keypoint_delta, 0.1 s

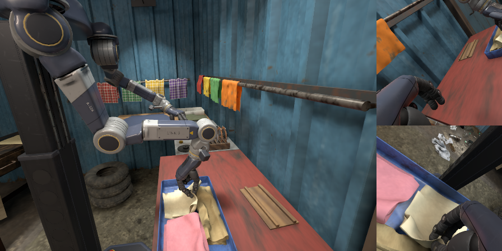R -3 421 553, 27 96 0, -96 27 -2, 0, tips 15 44 122, 24 54 125, 5 53 123, -10 43 56, -22 42 51. L -59 318 1004, 29 93 -24, -72 38 58, 45, tips 15 -17 124, 24 -77 125, 6 -77 125, -10 -40 66, -21 -39 60. Base. Camera 1290, -1 29 96, 100 5 0

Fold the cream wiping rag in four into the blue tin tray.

R516500502481507498481504499t503518492i498490496m501493497r500500500l500500500 L500500500497502503504499498t500500500i500501500m500500500r500500499l500500500 B500500500
